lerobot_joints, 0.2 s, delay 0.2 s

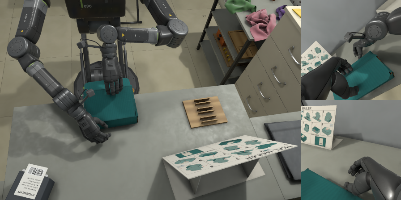R joints 73 19 -71 60 78 -41 34, 663 -5 858, -10 57 -82, 99 17 0, 26, tips 15 27 125, 20 68 125, 4 67 125, -12 68 121, -28 70 109. L joints 86 22 -76 107 46 -97 79, 505 24 964, 3 0 -100, -100 -3 -3, 48, tips 15 -15 124, 21 -78 125, 4 -78 125, -12 -79 122, -27 -81 109. Torso joints 255. Base. Camera 1074 31 1800, -49 16 -86, 16 98 9
{"right_j1.pos": 72.5, "right_j2.pos": 19.2, "right_j3.pos": -70.8, "right_j4.pos": 59.6, "right_j5.pos": 78.0, "right_j6.pos": -41.1, "right_j7.pos": 34.4, "right_grip.pos": 27, "right_thumb_x.pos": 15.3, "right_thumb_y.pos": 26.6, "right_thumb_z.pos": 124.7, "right_index_x.pos": 20.5, "right_index_y.pos": 67.6, "right_index_z.pos": 125.0, "right_middle_x.pos": 4.3, "right_middle_y.pos": 67.2, "right_middle_z.pos": 125.2, "right_ring_x.pos": -12.3, "right_ring_y.pos": 67.5, "right_ring_z.pos": 121.3, "right_little_x.pos": -27.6, "right_little_y.pos": 69.5, "right_little_z.pos": 108.9, "left_j1.pos": 85.6, "left_j2.pos": 21.9, "left_j3.pos": -75.8, "left_j4.pos": 107.3, "left_j5.pos": 46.1, "left_j6.pos": -97.3, "left_j7.pos": 78.7, "left_grip.pos": 50, "left_thumb_x.pos": 15.1, "left_thumb_y.pos": -15.0, "left_thumb_z.pos": 124.3, "left_index_x.pos": 20.9, "left_index_y.pos": -78.5, "left_index_z.pos": 125.4, "left_middle_x.pos": 3.5, "left_middle_y.pos": -78.4, "left_middle_z.pos": 125.2, "left_ring_x.pos": -12.2, "left_ring_y.pos": -78.8, "left_ring_z.pos": 121.6, "left_little_x.pos": -27.3, "left_little_y.pos": -80.7, "left_little_z.pos": 109.3, "t1.pos": 254.9, "forward.pos": 0.0, "left.pos": 0.0, "turn_left.pos": 0.0}

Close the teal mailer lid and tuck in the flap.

{"right_j1.pos": 72.5, "right_j2.pos": 19.2, "right_j3.pos": -70.8, "right_j4.pos": 59.6, "right_j5.pos": 78.0, "right_j6.pos": -41.1, "right_j7.pos": 34.4, "right_grip.pos": 27, "right_thumb_x.pos": 15.3, "right_thumb_y.pos": 26.6, "right_thumb_z.pos": 124.7, "right_index_x.pos": 20.5, "right_index_y.pos": 67.7, "right_index_z.pos": 125.0, "right_middle_x.pos": 4.4, "right_middle_y.pos": 67.1, "right_middle_z.pos": 125.1, "right_ring_x.pos": -12.3, "right_ring_y.pos": 67.6, "right_ring_z.pos": 121.2, "right_little_x.pos": -27.6, "right_little_y.pos": 69.6, "right_little_z.pos": 108.9, "left_j1.pos": 84.3, "left_j2.pos": 22.8, "left_j3.pos": -79.2, "left_j4.pos": 112.1, "left_j5.pos": 37.1, "left_j6.pos": -96.8, "left_j7.pos": 82.6, "left_grip.pos": 50, "left_thumb_x.pos": 15.6, "left_thumb_y.pos": -15.1, "left_thumb_z.pos": 124.3, "left_index_x.pos": 21.1, "left_index_y.pos": -78.7, "left_index_z.pos": 125.2, "left_middle_x.pos": 3.5, "left_middle_y.pos": -78.2, "left_middle_z.pos": 125.2, "left_ring_x.pos": -12.2, "left_ring_y.pos": -78.4, "left_ring_z.pos": 121.7, "left_little_x.pos": -27.3, "left_little_y.pos": -80.8, "left_little_z.pos": 109.3, "t1.pos": 254.9, "forward.pos": -0.1, "left.pos": 0.0, "turn_left.pos": 0.0}
